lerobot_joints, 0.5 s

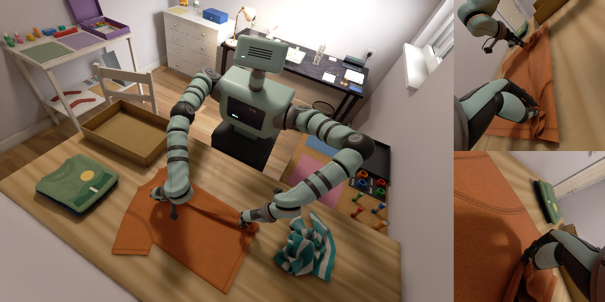R joints 111 12 -113 36 -119 125 -115, 598 -82 24, -28 0 -96, 25 -96 -7, 0, tips 13 51 97, 18 38 102, 4 41 103. L joints -58 143 52 97 156 -35 -38, 513 234 35, -3 0 -100, -55 84 2, 0, tips 13 -34 104, 18 -46 105, 2 -44 105. Torso joints 205. Base. Camera 873 245 794, -62 -24 -75, -49 86 12
{"right_j1.pos": 111.0, "right_j2.pos": 11.8, "right_j3.pos": -113.3, "right_j4.pos": 36.3, "right_j5.pos": -118.9, "right_j6.pos": 125.3, "right_j7.pos": -114.5, "right_grip.pos": 0, "right_thumb_x.pos": 12.7, "right_thumb_y.pos": 50.8, "right_thumb_z.pos": 97.0, "right_index_x.pos": 17.6, "right_index_y.pos": 37.6, "right_index_z.pos": 101.8, "right_middle_x.pos": 4.0, "right_middle_y.pos": 41.1, "right_middle_z.pos": 103.1, "left_j1.pos": -58.4, "left_j2.pos": 142.7, "left_j3.pos": 52.3, "left_j4.pos": 96.7, "left_j5.pos": 155.8, "left_j6.pos": -35.0, "left_j7.pos": -37.7, "left_grip.pos": 0, "left_thumb_x.pos": 13.0, "left_thumb_y.pos": -33.8, "left_thumb_z.pos": 103.6, "left_index_x.pos": 17.5, "left_index_y.pos": -46.4, "left_index_z.pos": 105.2, "left_middle_x.pos": 2.0, "left_middle_y.pos": -44.1, "left_middle_z.pos": 104.5, "t1.pos": 205.4, "forward.pos": 0.0, "left.pos": 0.0, "turn_left.pos": 0.0}

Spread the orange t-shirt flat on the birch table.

{"right_j1.pos": 111.6, "right_j2.pos": 12.8, "right_j3.pos": -114.2, "right_j4.pos": 38.2, "right_j5.pos": -118.1, "right_j6.pos": 127.3, "right_j7.pos": -116.6, "right_grip.pos": 0, "right_thumb_x.pos": 18.2, "right_thumb_y.pos": 70.2, "right_thumb_z.pos": 81.7, "right_index_x.pos": 15.6, "right_index_y.pos": 19.4, "right_index_z.pos": 90.2, "right_middle_x.pos": 4.1, "right_middle_y.pos": 32.1, "right_middle_z.pos": 97.1, "left_j1.pos": -55.5, "left_j2.pos": 140.1, "left_j3.pos": 50.5, "left_j4.pos": 100.1, "left_j5.pos": 156.9, "left_j6.pos": -39.9, "left_j7.pos": -33.4, "left_grip.pos": 0, "left_thumb_x.pos": 19.4, "left_thumb_y.pos": -71.6, "left_thumb_z.pos": 78.3, "left_index_x.pos": 15.7, "left_index_y.pos": -19.2, "left_index_z.pos": 89.1, "left_middle_x.pos": 4.5, "left_middle_y.pos": -31.8, "left_middle_z.pos": 96.6, "t1.pos": 205.4, "forward.pos": -0.1, "left.pos": 0.0, "turn_left.pos": 0.0}
